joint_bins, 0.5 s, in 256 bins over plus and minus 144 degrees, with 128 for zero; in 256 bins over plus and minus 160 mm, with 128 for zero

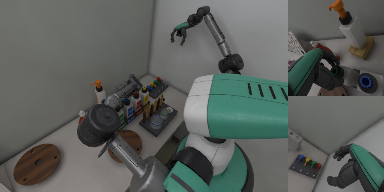R joints 149 66 -103 66 95 -91 0, 517 -492 460, 0 0 -100, 100 -1 0, 53, tips 15 13 124, 24 80 126, 7 81 125, -10 40 66, -22 39 59. L joints 129 13 -116 93 85 -89 119, 542 36 191, 0 0 -100, -72 -69 0, 35, tips 15 -20 124, 24 -70 125, 6 -71 126, -10 -40 66, -22 -39 59. Torso joints 208. Base. Camera 97 348 800, 45 -57 -69, -74 -67 7

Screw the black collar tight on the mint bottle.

128 128 128 128 128 128 128 140 128 128 128 128 128 128 128 128 128 128 128 128 128 128 128 129 137 128 138 120 142 109 76 128 126 128 128 130 128 128 129 128 128 128 128 128 128 128 129 128 128 128
